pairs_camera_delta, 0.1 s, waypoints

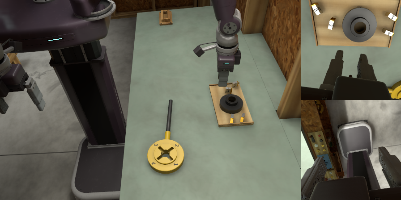R -343 16 700, 11 69 72, -99 8 7, 94. L 252 -71 915, 10 69 71, -15 72 -68, 28. Base. Camera 757, -11 -69 -71

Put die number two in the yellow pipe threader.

R: position x=+0 y=+0 z=+0 | L: position x=+43 y=-19 z=+43 rotation rx=-1.8 ry=-12.4 rz=-13.7 | base forward=+0 left=+0 turn_left=+0.0
